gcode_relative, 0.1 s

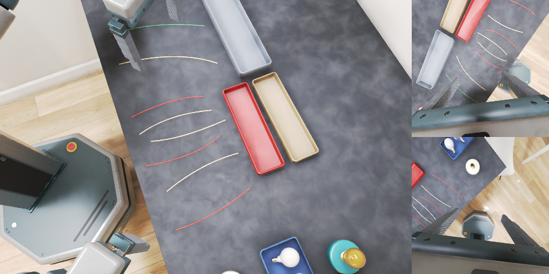R 600 50 223, 0 0 -100, 0 -100 0, 128. L 402 466 213, 0 0 -100, 0 -100 0, 128. Camera 703 189 743, -19 26 -95, 86 50 -4

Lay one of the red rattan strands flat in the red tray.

T1 G91 G1 X-0.2 Y-0.2 Z0.0
T2 G91 G1 X-0.3 Y-0.3 Z-0.1 A0.0 B0.0 C0.0 S88.0
